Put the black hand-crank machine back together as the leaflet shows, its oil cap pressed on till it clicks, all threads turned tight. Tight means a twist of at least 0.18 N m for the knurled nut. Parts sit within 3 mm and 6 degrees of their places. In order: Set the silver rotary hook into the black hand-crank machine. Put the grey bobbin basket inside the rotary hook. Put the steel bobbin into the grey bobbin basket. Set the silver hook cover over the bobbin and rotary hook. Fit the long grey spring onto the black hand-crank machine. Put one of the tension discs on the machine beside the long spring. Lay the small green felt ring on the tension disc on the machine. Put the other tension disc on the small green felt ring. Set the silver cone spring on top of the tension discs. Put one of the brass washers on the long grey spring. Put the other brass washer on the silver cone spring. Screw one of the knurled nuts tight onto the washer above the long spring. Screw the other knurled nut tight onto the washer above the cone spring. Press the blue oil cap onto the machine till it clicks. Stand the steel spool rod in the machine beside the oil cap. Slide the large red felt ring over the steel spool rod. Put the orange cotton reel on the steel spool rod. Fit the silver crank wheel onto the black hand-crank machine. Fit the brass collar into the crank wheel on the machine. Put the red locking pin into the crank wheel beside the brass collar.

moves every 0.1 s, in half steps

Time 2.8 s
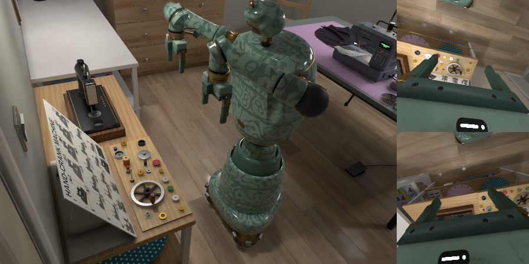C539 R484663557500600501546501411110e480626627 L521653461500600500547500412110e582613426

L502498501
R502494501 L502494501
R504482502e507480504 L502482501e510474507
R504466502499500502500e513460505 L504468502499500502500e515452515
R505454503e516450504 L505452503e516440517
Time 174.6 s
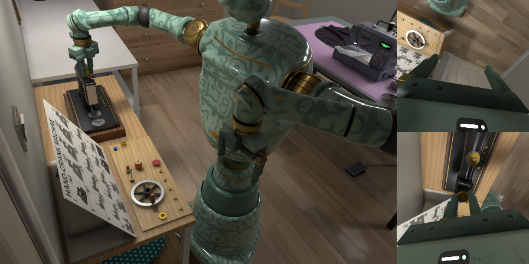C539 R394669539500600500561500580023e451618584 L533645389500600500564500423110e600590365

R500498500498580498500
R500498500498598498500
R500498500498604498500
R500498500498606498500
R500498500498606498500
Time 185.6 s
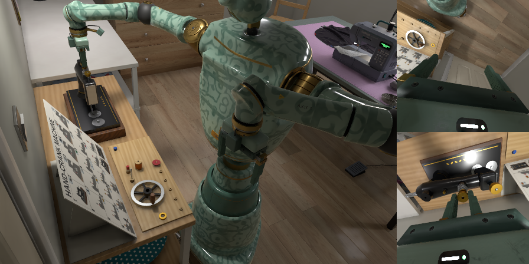C539 R386667556500600500546500411025e452616586 L533645389500600500564500423110e600590365

R502506500
R502504500
hold
hold
R502502500500528498500
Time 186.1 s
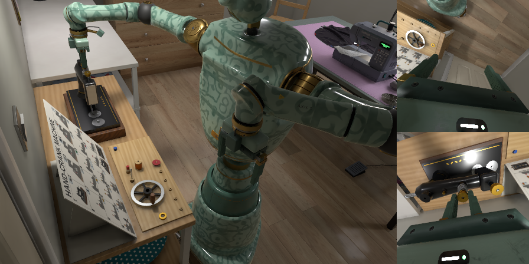C539 R386668556499600500544500410025e452616586 L533645389500600500564500423110e600590365

R502502500498558498500
R502502500498582498500
R502502500498598498500
R500500500498604498500
R500500500498604498500
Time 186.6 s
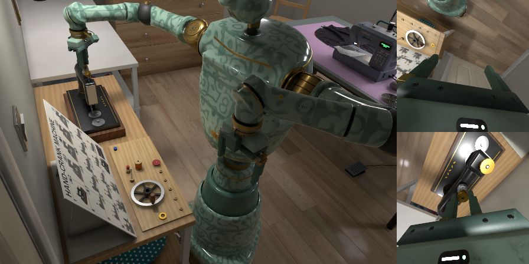C539 R386668556500600501464501407025e452616586 L533645389500600500564500423110e600590365

R500500500496606497500
R500500500496606497500
R500500500498604500500
R500500500500602500500
R500500500498590500500
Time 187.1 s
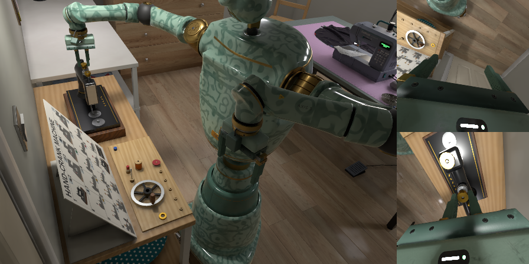C539 R386668556500600501403500475025e452617586 L533645389500600500564500423110e600590365

R500500500498572500500
R500500500498542500500
R500500500500516500500
hold
hold
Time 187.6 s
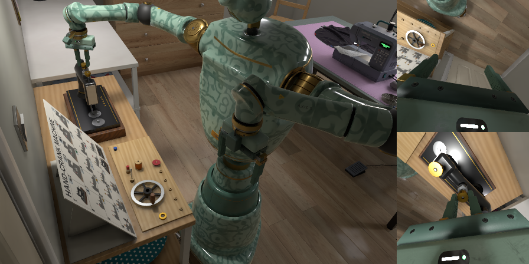C539 R386668556500600500400500501025e452616586 L533645389500600500564500423110e600590365

R500500500500468500510
R500500500500436500508
R502500500502412502500
R502500500502396502500
R500498500502390502500
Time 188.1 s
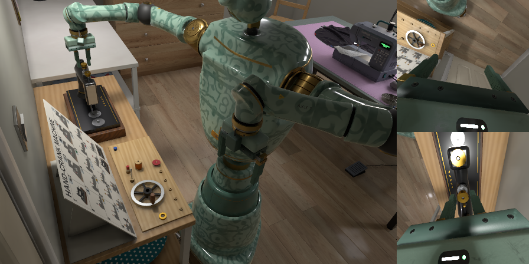C539 R386668556500600500417500444033e452616586 L533645389500600500564500423110e600590365

R500498500502390502500
R500500500502388502500
R502500502502388500500
R502500502502388500500
R500498500502388502500
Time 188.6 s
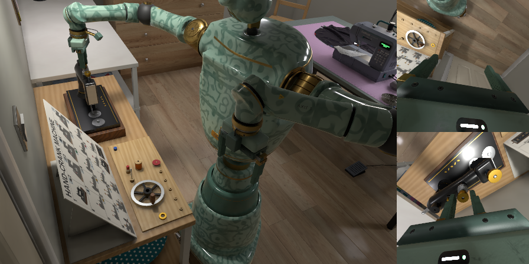C539 R386668556500600500515500401033e452617586 L533645389500600500564500423110e600590365

R500498498500388502500
R502500500502388502500
R502500500502388502500
R500498500502388502500
R500498500502390502500
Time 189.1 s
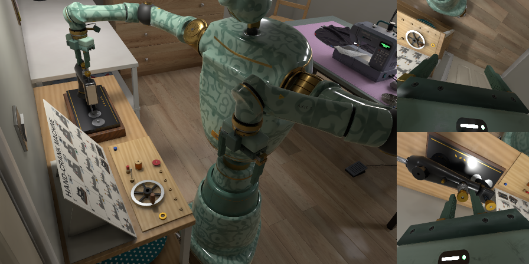C539 R386668556500600500593500463033e452617586 L533645389500600500564500423110e600590365

R500500500502390502500
R502500500502388502500
R502500500502388502500
R500498500502388502500
R500498500502388502500
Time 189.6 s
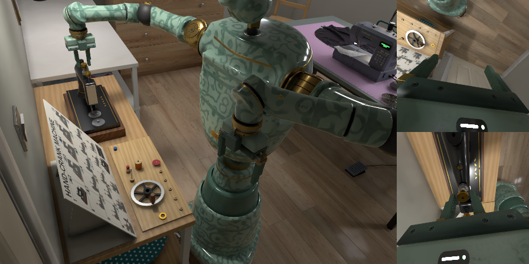C539 R386668556500600500580500560033e452617586 L533645389500600500564500423110e600590365

R500500500502388502500
R502500502502388502500
R502500502502388502500
R500498500502390502500
R500498500502388500500
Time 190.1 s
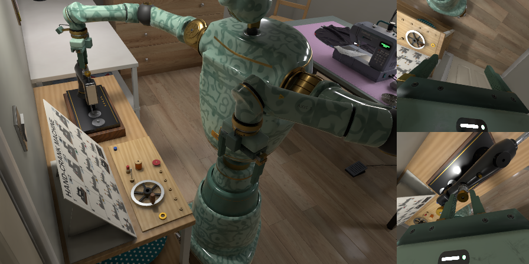C539 R386668556500600500489500599033e452617586 L533645390500600500564500423110e600590365

R500500500502390500500
R500500500500404502500
R502498500500428502480
R502498500500486500500
R502500500500544500500
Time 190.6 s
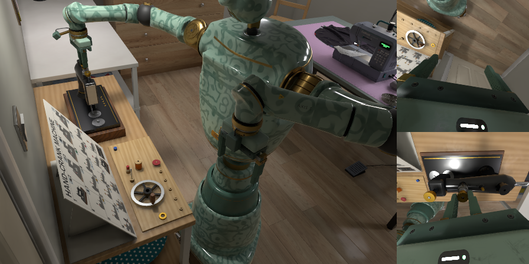C539 R386668556500600501441500581023e452617586 L533645390500600500564500423110e600590365

R500500500498584498500
R500500500498604498500
R500500500498612498500
R500500500498612498500
R500500500498612498500
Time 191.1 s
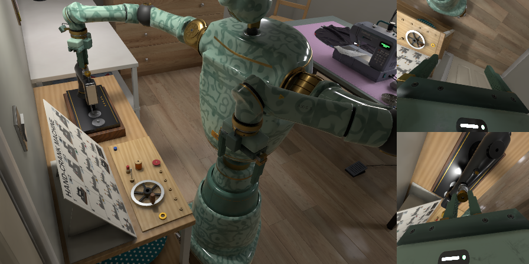C539 R386668556500600501532499595023e452617586 L533645389500600500564500423110e600590365

R500500500498612498500
R500500500496612499500
R500500500496612499500
R500500500498612498500
R500500500498610498500
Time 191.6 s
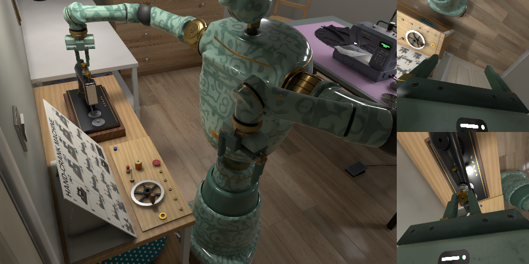C539 R386668556500600500598500521023e452617586 L533645390500600500564500423110e600590365

R500500500498610498500
R500500500498612498500
R500500500498612498500
R500500500496612497500
R500500500496612497500
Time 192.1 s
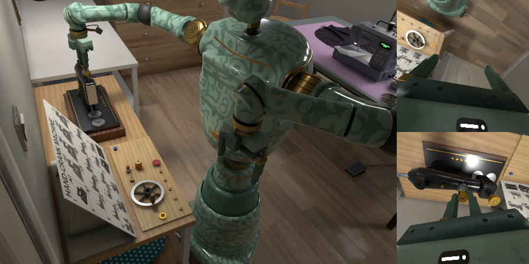C539 R386668556499600500568501427023e452617586 L533645389500600500564500423110e600590365

R500500500498612498500
R500500500498610498500
R500500500496610497500
R500500500496612497500
R500500500496612497500
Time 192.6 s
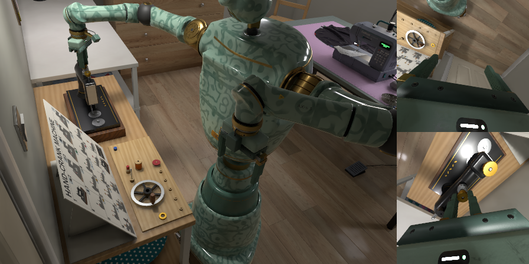C539 R386668556500600501472501404023e452617586 L533645389500600500564500423110e600590365

R500500500496612497500
R500500500498612500500
R500500500498612500500
R500500500498608498500
R500500500498596500500
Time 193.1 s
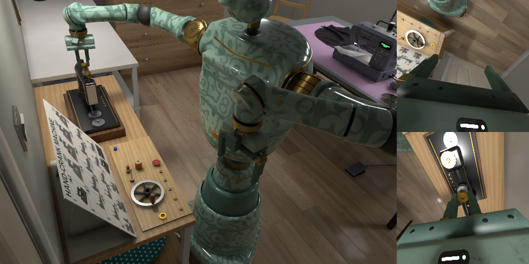C539 R386668556500600501404500472023e452617586 L533645389500600500564500423110e600590365

R500500500498578500500
R500500500498544500500
R500500500498516500500
hold
hold
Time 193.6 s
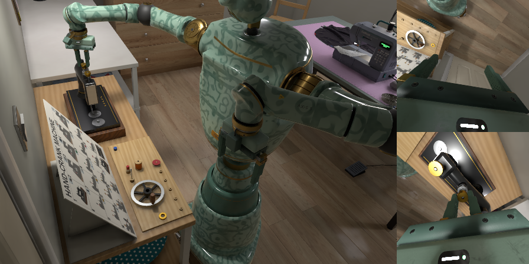C539 R386668556500600500400500500023e452617586 L533645389500600500564500423110e600590365

R500500500500470500510
R500500500500436502500
R500500500500412502500
R502498500502398502500
R502498500502390502500
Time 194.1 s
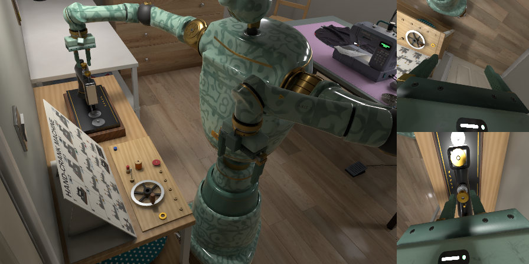C539 R386668556500600500424500435033e452617586 L533645389500600500564500423110e600590365

R500498500502388502500
R500498500502388502500
R500500500502388502500
R502500500502388502500
R502500500502388500500
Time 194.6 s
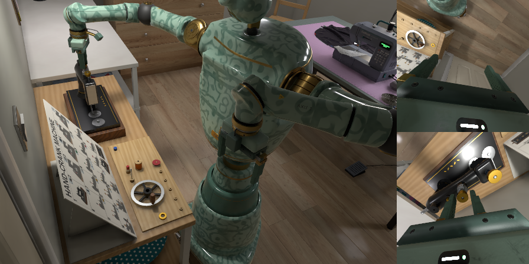C539 R386668556499600500516500401033e452617586 L533645389500600500564500423110e600590365

R500498500502388500500
R500498500500388502500
R502500500500388502500
R502500500502388502500
R500500500502388502500
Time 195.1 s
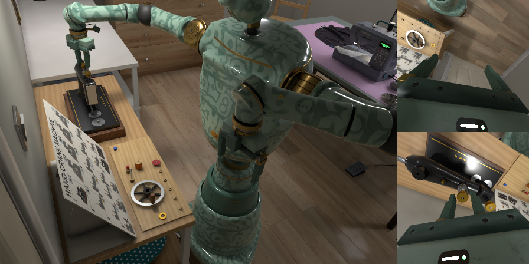C539 R386668556500600500593500464033e452617586 L533645390500600500564500423110e600590365

R500498500502390502500
R500498500502388502500
R502500500502388502500
R502500500502388502500
R500498500500388502500
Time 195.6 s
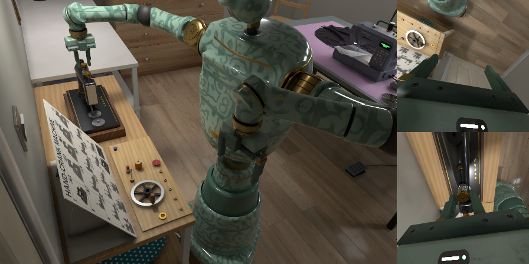C539 R386668556500600500579500561033e452618586 L533645389500600500564500423110e600590365

R500498500500388502500
R502500500502388502500
R502500502502390502500
R500498502502390502500
R500498500500388502500
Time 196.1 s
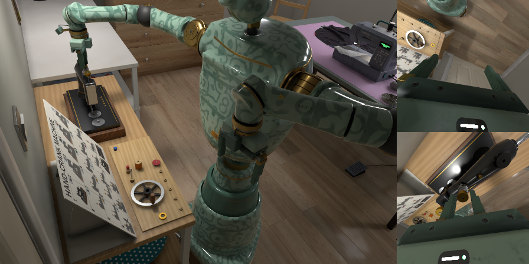C539 R386668556501600500488500599033e452618585 L533645389500600500564500423110e600590365

R500500500500390502500
R500500500500404502500
R502500500502428502480
R502498500500486500500
R500498500500544500500
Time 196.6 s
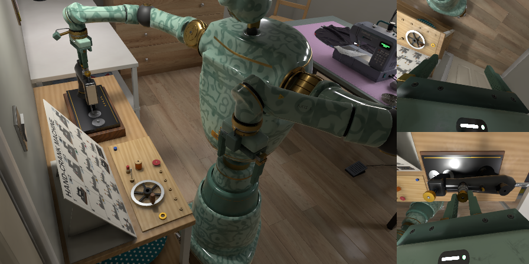C539 R386668556501600500440500580023e452618586 L533645390500600500564500423110e600590365

R500498500498584500500
R500498500498604498500
R500498500498612498500
R500498500498614498500
R500498500498612500500
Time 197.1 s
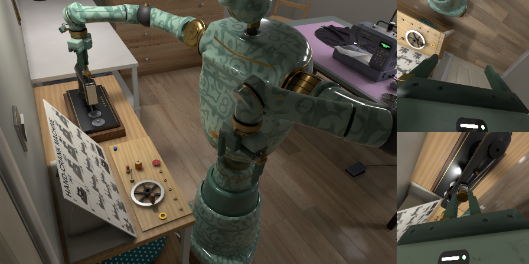C539 R386668556501600500532499595023e452618585 L533645389500600500564500423110e600590365

R500498500498612500500
R500498500498612498500
R500498500496612497500
R500498500498612498500
R500498500498614498500
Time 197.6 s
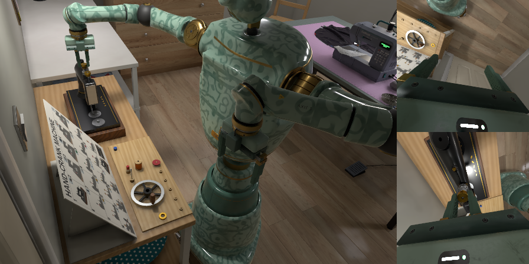C539 R386668556500600500598500521023e452618586 L533645389500600500564500423110e600590365

R500498500498612498500
R500498500498610498500
R500498500498612498500
R502498500498612498500
R502498500498612498500
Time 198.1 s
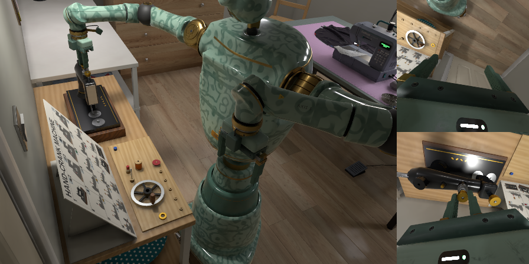C539 R386668556499600500568501427023e452617586 L533645389500600500564500423110e600590365

R502498500496610497500
R502498500496612497500
R502498500496612497500
R502498500496612497500
R502498500496612497500
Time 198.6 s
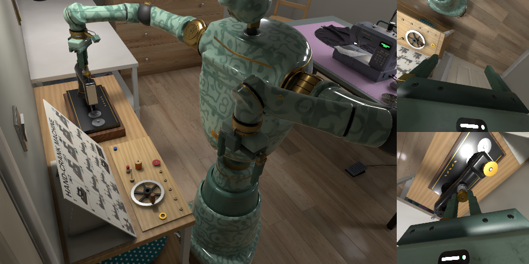C539 R386668556499600501483501401023e452617586 L533645389500600500564500423110e600590365

R502498498496612497500
R502498498496612497500
R502498498498612498500
R502498498498608498500
R502498500498596498500
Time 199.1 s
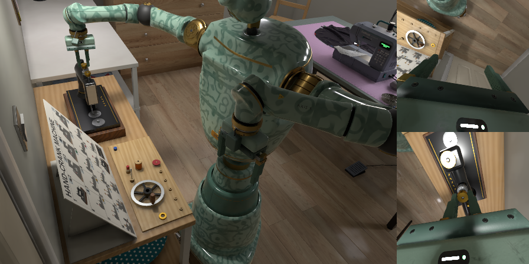C539 R386668556500600501404500472023e452617586 L533645390500600500564500423110e600590365

R502498500498578500500
R500498500498546500500
hold
hold
hold
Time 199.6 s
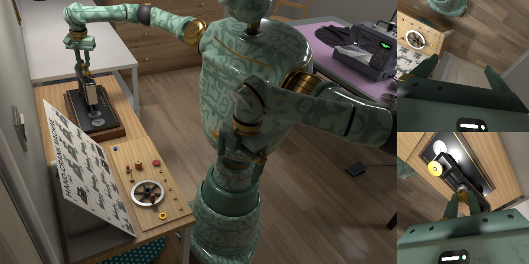C539 R386668556500600501400500500023e452617586 L533645390500600500564500423110e600590365

R500498498500470500510
R500498498500436502500
R500498498500410502500
R502500500502396502500
R502500500502390502500
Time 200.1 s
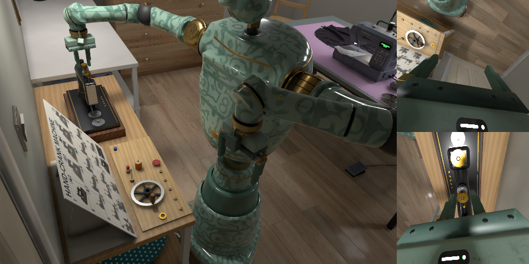C539 R386668556500600500424500435033e452617586 L533645389500600500564500423110e600590365

R500500502502390502500
R500500502502390502500
R500500500502388502500
R502498500502388500500
R502498500502388500500
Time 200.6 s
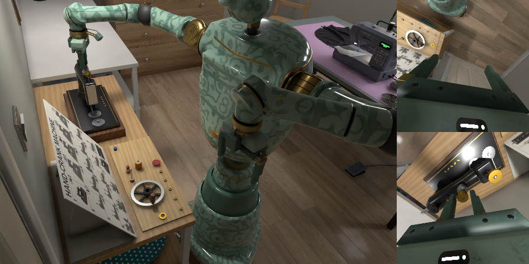C539 R386668556500600500516500401033e452617586 L533645389500600500564500423110e600590365

R500500500502388502500
R500500500502388502500
R502498500502388502500
R502498500500388502500
R500498500500390502500
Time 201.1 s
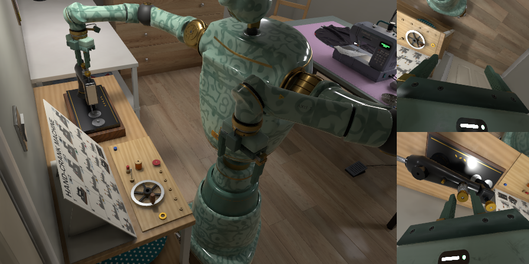C539 R386668556500600499593500463033e452617586 L533645389500600500564500423110e600590365

R500500500502390502500
R502500500502388502500
R502500500502388502500
R500498500502388502500
R500500500502388502500
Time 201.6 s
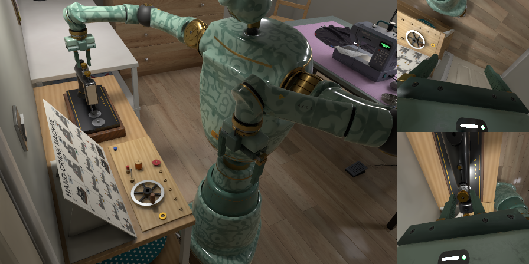C539 R386668556500600500579500561033e452618586 L533645389500600500564500423110e600590365

R500500500502388502500
R502498500502388502500
R502498500502388502500e500494502
R500498502500388502500
R500498502500388502500
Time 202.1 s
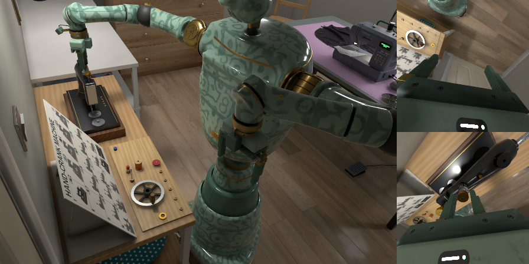C539 R386668556501600500488500599033e452618585 L533645389500600500564500423110e600590365

R500500500502392502500
R500500500502404502500
R502500500500428502480
R502498500500486500500
R500498500498544500500
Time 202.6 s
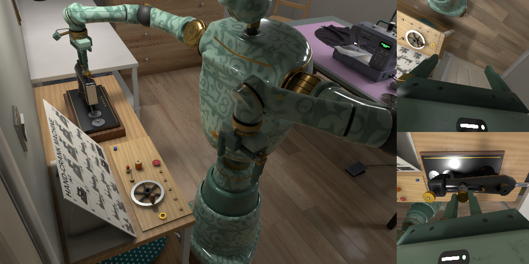C539 R386668556500600501441500580024e452618586 L533645390500600500564500423110e600590365

R500498500498584500500
R502498500498604498500
R502498500498612498500
R502498500498612498500
R502498500498610498500
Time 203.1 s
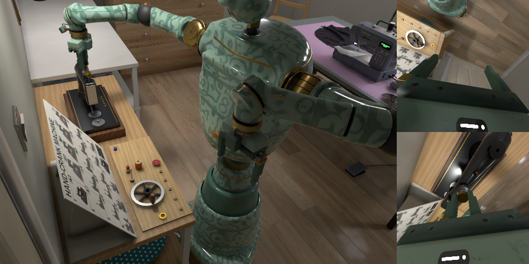C539 R386668556500600500522500598023e452617586 L533645389500600500564500423110e600590365

R502498500496612497500
R502498498496612497500
R502498498498612498500
R502498498498612498500
R502498498496612497500
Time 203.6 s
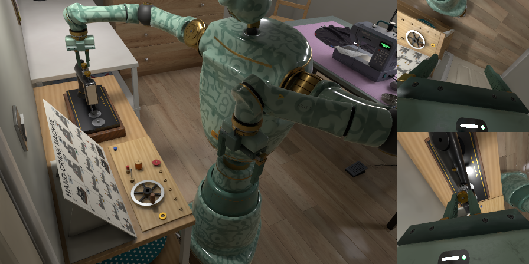C539 R386669556500600500595500531023e452617586 L533645390500600500564500423110e600590365

R500498500496612497500
R500498500498612498500
R500498500498612498500
R500498500498610498500
R500498500496612497500
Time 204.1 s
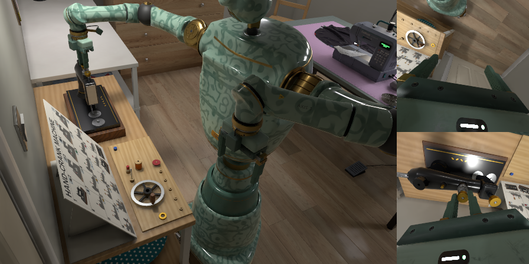C539 R386669556499600500569501427023e452617586 L533645390500600500564500423110e600590365

R500498500496612497500
R500498500496612497500
R500498500498612498500
R500498500498612498500
R500498500496612497500
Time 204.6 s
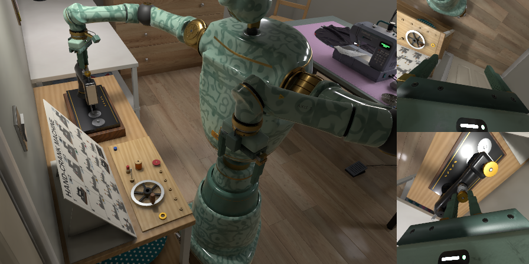C539 R386669556500600501473501404023e452617586 L533645389500600500564500423110e600590365

R500498500496612497500
R500498500498612500500
R500498500498612500500
R500498500498610500500
R500498500498598500500
